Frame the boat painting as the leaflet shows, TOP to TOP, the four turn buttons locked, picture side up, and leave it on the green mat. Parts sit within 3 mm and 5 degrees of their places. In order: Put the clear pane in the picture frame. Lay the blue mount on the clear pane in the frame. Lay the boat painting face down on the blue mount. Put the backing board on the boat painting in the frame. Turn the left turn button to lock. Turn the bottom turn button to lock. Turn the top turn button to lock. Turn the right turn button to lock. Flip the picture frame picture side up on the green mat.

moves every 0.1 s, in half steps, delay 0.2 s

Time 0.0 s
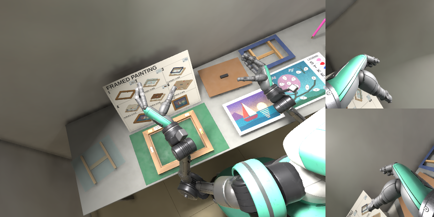C566 R555689373407484532533496594096t515488623i521606624m504606625r487607622l472604602e650753307 L470647332510491599598518491096t515512623i521394624m504394625r487393622l472396602e492739258

hold
R502490498e500492500 L502492498e510498515
R502472498502500500500e502474498 L502474496e524486537
R502454496e504454496 L503454494502500500500e540470550
R502448496e505442493 L504446496e546458549
R502454498e505442489 L502454500e549458543
R500468504e507448487 L498468504498500500500e550462535
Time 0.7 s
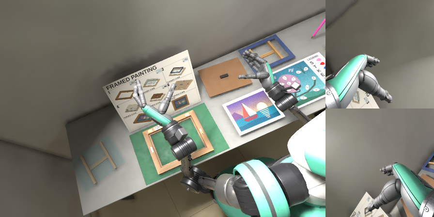C566 R555681372407484532533495594096t515488623i521606624m504606625r487607622l472604602e650745307 L471639331510490599598518492096t515512623i521394624m504394625r487393622l472396602e498733267

R499488506498500500500e507468489 L497486508e546478531
R498502504 L499500506e529492525
Le510502513
hold
R500494498500500500500 L500496498500500500500
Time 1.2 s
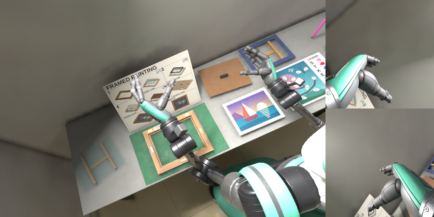C566 R555678373407484532533496594096t515488623i521606624m504606625r487607622l472604602e651739305 L470636332510491599598518491096t515512623i521394624m504394625r487393622l472396602e507729274

hold
B499502500
L500498500 B497506501
B493511502
B490517503
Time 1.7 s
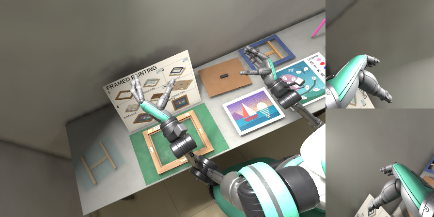C566 R554677373407484532533496594096t515488623i521606624m504606625r487607622l472604602e650739304 L470635332510491599598518491096t515512623i521394624m504394625r487393622l472396602e506728273

B486523504
B483529505
B480534506
B478538506
B476541507
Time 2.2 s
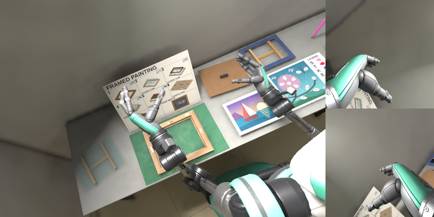C566 R543677361406484531532496595096t515488623i521606624m504606625r487607622l472604602e640738294 L459635319509491599598518493096t515512623i521394624m504394625r487393622l472396602e496728261

R498498498 B475543507
B473546508
B472547508
B471548508
B472548508
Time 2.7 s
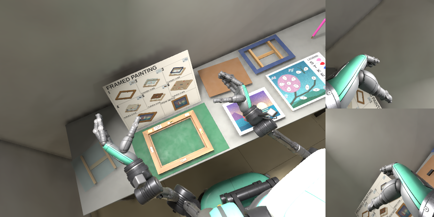C566 R522677340405484528529496596096t515488623i521606624m504606625r487607622l472604602e621738276 L439635296506491599598518495096t515512623i521394624m504394625r487393622l472396602e478728239

B472548508
B474546508
B475543507
B477540506
B478536506
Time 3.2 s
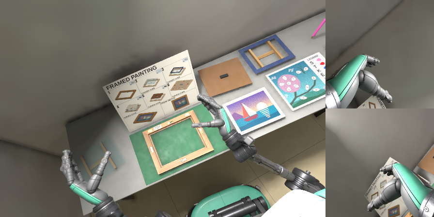C566 R500677317405484526527496596096t515488623i521606624m504606625r487607622l472604602e601738256 L419635270503491599598518498096t515512623i521394624m504394625r487393622l472396602e460728215

B481532506
B484527505
B488522503
B491516502
B494510502
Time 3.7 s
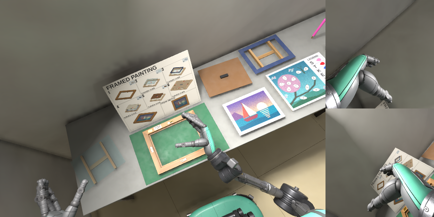C566 R487677302404484524525496597096t515488623i521606624m504606625r487607622l472604602e589739243 L406635253502491600598518500096t515512623i521394624m504394625r487393622l472396602e448728199

hold
hold
hold
hold
hold
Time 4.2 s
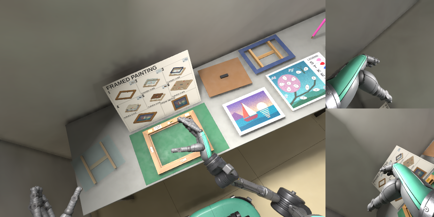C566 R485677300404484524525496597096t515488623i521606624m504606625r487607622l472604602e587739241 L405635251501491600598518500096t515512623i521394624m504394625r487393622l472396602e446728197

hold
hold
hold
hold
L502496502
L509488505500500504500
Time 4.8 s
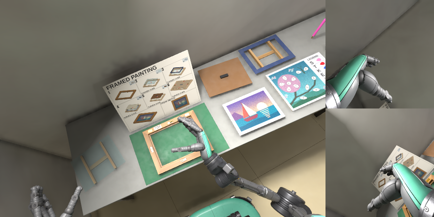C566 R485677300404484524524496597096t515488623i521606624m504606625r487607622l472604602e587738241 L405635251501491600598518500096t515512623i521394624m504394625r487393622l472396602e446728197

L517478512501500508500e481490494
L527468521499502512500e468484486
L535460528500502516500e460476484
L546456535500502520500e454470483
L557456544499502524500e449464480
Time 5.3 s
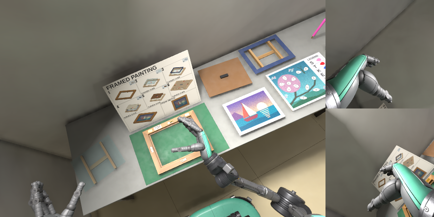C566 R485677300404484524524496597096t515488623i521606624m504606625r487607622l472604602e587738241 L410629255503491600597526500096t515512623i521394624m504394625r487393622l472396602e440725195

L564460551497502528500e443454474
L571466554495504531500e440446467
L575484558493504531500e439440461
L573498560490504533500e442434454
L568520563488504534500e446428448
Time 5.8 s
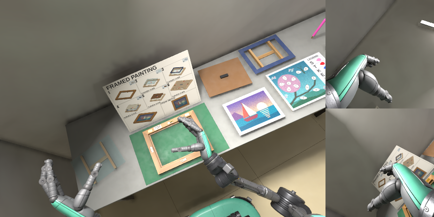C566 R485677300404484524524496597096t515488623i521606624m504606625r487607622l472604602e587739241 L426621268506496600587548496096t515512623i521394624m504394625r487393622l472396602e426713188

L557540562486502534500e449422441
L541564558482502532500e454420435
L520582550477500531500e464416430
L499598540475498529500e474414427
L477608525475496525500e483412421
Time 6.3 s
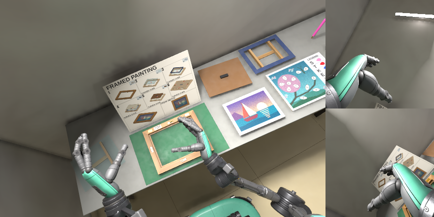C566 R485677300404484524525496597096t515488623i521606624m504606625r487607622l472604602e587739241 L439634284506512599570570487096t515512623i521394624m504394625r487393622l472396602e414693174

L453618509472494521500e491416417
L435618491470492518500e501418417
L421616475469490512500
L413606458471488507500
L411600446472486505500e522442431
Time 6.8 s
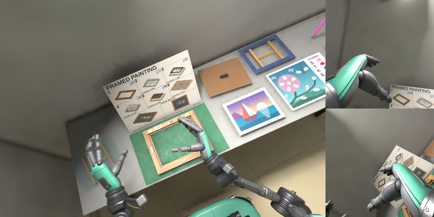C566 R485677300404484524524496597096t515488623i521606624m504606625r487607622l472604602e587739241 L426664285496536593558577473096t515512623i521394624m504394625r487393622l472396602e413673154

L412588437476486503500e527450437
L418576433480486500500e528458446
L428570434480486498500e529464450
L441552438484486500500
L454542447488488497500
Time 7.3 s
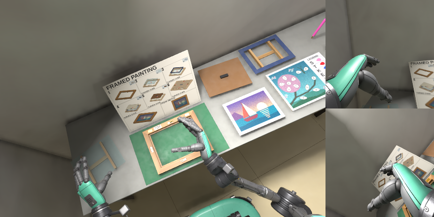C566 R485677300404484523524496597096t515488623i521606624m504606625r487607622l472604602e587738241 L404686269485553583561571465096t515512623i521394624m504394625r487393622l472396602e419660138

L467526459492492499500
L479516474
L491508489498498500500
hold
hold
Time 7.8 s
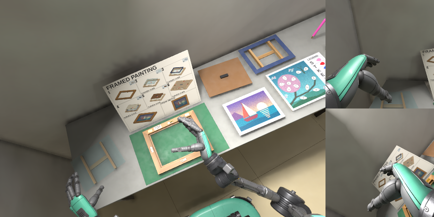C566 R485677300404484524524496597096t515488623i521606624m504606625r487607622l472604602e587739241 L395694259480559579563569465096t515512623i521394624m504394625r487393622l472396602e423656133

hold
hold
hold
R538512520504500479500t500504501i500496501m500496500r500496500l500497502 L498512502496500502500t500496501i500504501m500504500r500505500l500503502
R575524540509502459500t500507502i500497501m500498500r500494500l500496502e611456558 L498526504491500507500t500490501i500510501m500510500r500510500l500507504
R599530553512502448500t500501500i500499500r500498500l500499501e642434566 L499532506489500509500t500489501i500512501m500512500r500512500l500509505
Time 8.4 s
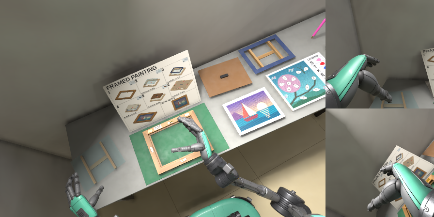C566 R487678301404488524524494597096t515489623i521605625m504606625r487606622l472604602e590738243 L395695259480559578563569464096t515511623i521395625m504394625r487394622l472396602e423656133

R597530553512502448500t500504500i500496500m500495500r500496500l500497502e639420553 L499530506489500511500t500488500i500512500m500512500r500512500l501509504
R594532552512500448500t500505500i500494500m500489500r500495500l500494503 L496532504489498509500t500488500i500511500m500512500r500512500l501510504
R592528548512500448500t500508500i500492500m500488500r500493500l501493504 L494534505491498509500t500488500i500511500m500512500r500512500l500509502
R592530550510502447500t500511500i500489500m500488500r500490500l501491504 L494534505491500509500t500487500i500512500m500512500r500512500l500510501
R590530550510502447500t500509501i500495501m500499500r500493500l500496502e597390505 L497532506489500509500t500488500i500511500m500512500r500512500l500512500
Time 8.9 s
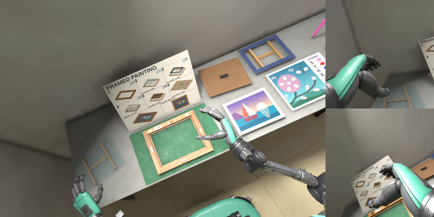C566 R511687314408529525518474595083t515497624i521597625m504595625r488597622l472596607e624718254 L394703261474564572558570458064t515493624i521414626m504413625r488413622l473411609e420659137

R590532550512502448500t501521500i500489501m500496500r500492500l500495502e584386496 L496532504489500509500t500489500i500512500m500512500r500512500l500512500
R592532550512502448500t500504500i500496500m500496500r500498500l500494501 L496534504489500509500t500491500i500512500m500512500r500512500l500512500
R592532550512502448500t500505499i500492499m500489500r500494500 L496534504489500509500t500491500i500511500m500511500r500511500l500511500
R590532550512502448500t499501499i500491499m500488500r500490500l500494500 L497534506489500509500t500491500i500506500m500505500r500505500l500505500
R588534550510502449500t500507500i500489500m500488500r500488500l500491500 L497532506491500509500t500497500i500504500m500504500r500504500l500504500
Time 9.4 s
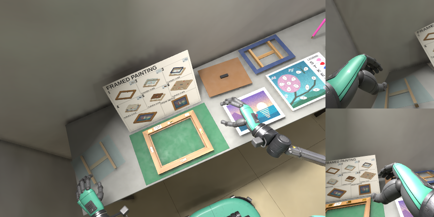C566 R535697327430564532504459591058t515512625i521585626m504586625r488588622l473586610e644690253 L393712262469568566552570451030t515477624i521432626m504431625r488432622l473429609e418663141

R588534550510502449500t500505500i500497500m500499500r500492500l500494500 L497532506491500509500t500496500
R588534548512502448500t501516498i500493499m500497499r500494500l500494500 L496532504489498511500t500497499i500503499m500502499
R588536548512502448500t500501500i500496500m500496500l500499500 L496534504489498511500t500498500i500500499m500501500
R586534549512502448500t500505500i500490500m500488500r500492500l500494500 L496532504489500509500
R582532545510502451500t499505501i500491500m500489500r500493500l500490500 L496530504491500507500i500499500
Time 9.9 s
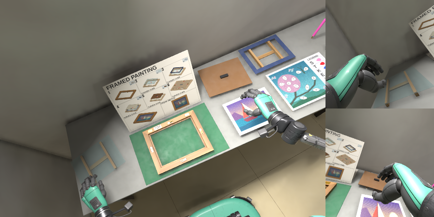C566 R559706340465585540485452587035t516524623i521573625m504576625r488575622l473577610e650676249 L392721263462571559545570445019t515471624i521437625m504436625r488435622l473433609e416667145

R552522528506500467500t500507499i500497499m500500499l500493500 L498520504494500505500
R521508512t500499500i500499500m500499500l500500499 Li500500501
R502500500t500502500i500499500m500498500r500496500l500498500
Rt500506499i500497500m500497500l500497500 L498498498
Rt502520494i500491497m500495498
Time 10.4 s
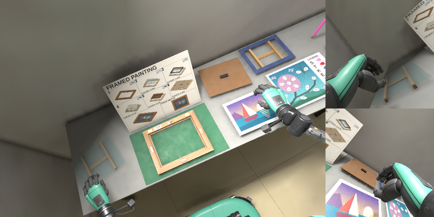C566 R572711346486588545474453584026t515526624i521567625m504568625r488568622l472571609e650675249 L391725264460572556543569442020t515471624i521436626m504436625r488435622l473433609e415670147

Rt500501500i500499500m500498500
Rt500504499i500498500m500498500 L502506502500500502500
Rt499491503i500504502m500501501 L505538507502500504500
Rt500501500i500500501m500499500 L510576513507500505500
Rt501509498i500495499m500497499 L510596519507500507500
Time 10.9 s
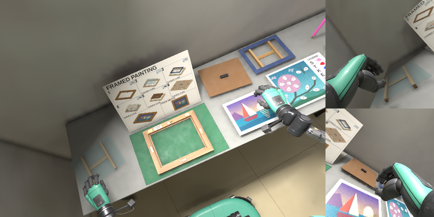C566 R571711346486588545474453584013t515535622i521563625m504564625r488565622l472567609e650675249 L391728264458571557542570443020t515471624i521436626m504436625r488435622l473433609e414672148

Rt500497501i500501500m500500501 L506590519507498507500
Rm500501501 L497564523
Ri500504501 L487536524
L479514529
L479504527
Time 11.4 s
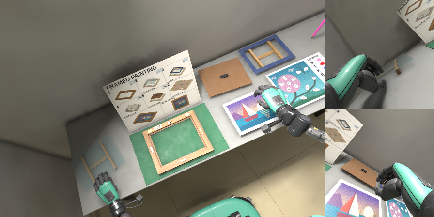C566 R571711346486588545474453584018t515531624i521564625m504564625r488565622l472567609e650675249 L391746270455567559539574446020t515471624i521436626m504436625r488435622l473433609e413686157

L486500518
hold
hold
L500500500t499499500i500504500m500503500r500503500l500503500
Lt500496500i500506500m500505500r500505500l500505500
Li500506500m500505500r500505500
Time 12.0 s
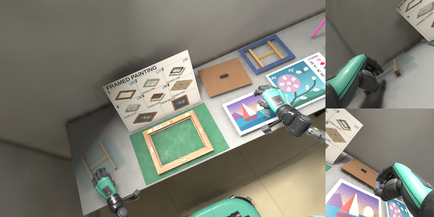C566 R571711346486588545474453584019t515530624i521564625m504564625r488565622l472567609e650675249 L388747274455567559540574446019t515470624i521436626m504436625r488436622l473433609e414689160

Lt500501500i500506500m500505500r500505500l500505500
Li500506500m500505500r500505500l500505500
Li500507500m500505500r500505500l500505500
Li500502499m500506500r500505500l500505500
Lt500499500i500504499m500501500r500506500l500506500
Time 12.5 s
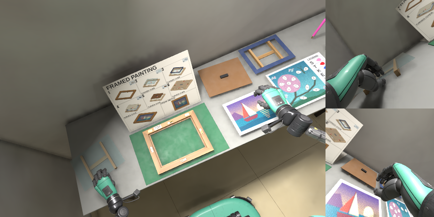C566 R571711346486588545474453584019t515530624i521564625m504564625r488565622l472567609e650675249 L388747274455567559539574446010t515469624i521444626m504443626r488443622l473441609e414689160

Lt501491498i500506498m500502499r500506500l500507500
Li500506498m500502498
Li499507498m500504498r500502499l500504500
Lt501490498i499507498r501503498
Lt501489497i499508497
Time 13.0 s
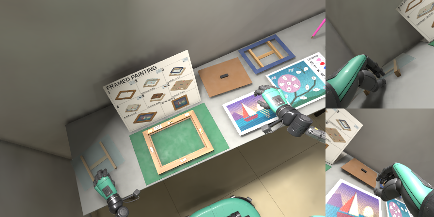C566 R571711346486588545474453584019t515530624i521564625m504564625r488565622l472567609e650675249 L388746274455567559539575446007t515469624i522447626m504445625r487449622l473449609e414689160

L500498500500502500500t501488497
L500476502505502511500t501487497i499508497r500501499
L500450504511504523500t501486496i499509497
L499434506511508529500t501485496i499511496m500503499
L493432511513512527500t501487496i499513495m500504499
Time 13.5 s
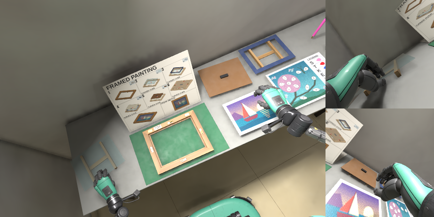C566 R571711346486588545474453584019t515530624i521564625m504564625r488565622l472567609e650675249 L388743274452563562534578448004t515466624i521447626m504447625r488451621l473451609e414688159

L488434517515516526500t501488496i499514495
L484434520515518524500t501487496i499515494m501504499
L484426520512516519500t501486495i498516493m501504498
L490414515510514513500t501484494m500505498r500501500
L510408501507510507500t500482493
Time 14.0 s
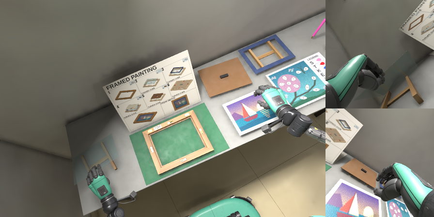C566 R571711346486588545474453584019t515530624i521564625m504564625r488565622l472567609e650675249 L386726278448543574509589455000t516462623i523450626m504450625r488450621l473451609e413685158

L534414484506508503500t501479492m500506497r501505498
L567444468508510501500t501478492i493512494r501506497
L590476458510512503500t501477491i493514494r501506497
L601498452512514503500
L603502452512516503500t501477490i495518491m501507496
